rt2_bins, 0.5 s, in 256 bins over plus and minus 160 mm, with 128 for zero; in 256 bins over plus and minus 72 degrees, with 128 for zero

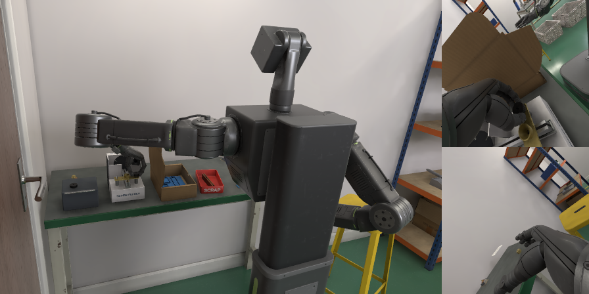R 289 -261 90, 96 28 5, 28 -96 4, 81, tips 13 -10 103, 18 89 104, 3 90 105, -11 90 102, -24 88 86. L 484 328 99, 0 0 -100, -14 99 0, 16, tips 14 -26 104, 20 -55 105, 5 -53 104, -8 -34 51, -17 -33 47. Base. Camera -691 529 653, 85 -40 -34, -40 -91 8

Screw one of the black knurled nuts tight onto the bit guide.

0 128 128 128 128 128 128 0 128 128 128 128 128 128 128 128 128 128 128 128 128 128 128 128 128 128 128 128 79 252 126 129 129 129 127 129 128 128 129 127 127 125 128 127 126 128 128 128
